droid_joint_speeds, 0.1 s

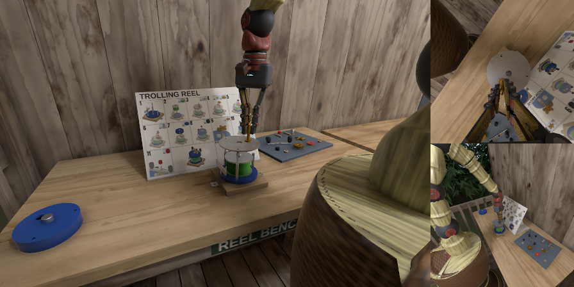R joints 2 5 15 126 4 34 59, 429 -3 175, -1 3 -100, 90 43 1, 8. Torso joints 269. Camera 9 408 361, 77 -52 -38, -56 -83 -1

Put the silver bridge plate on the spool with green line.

[0.00, 0.01, 0.02, 0.01, 0.01, -0.05, -0.01, 1.00, 0.000]
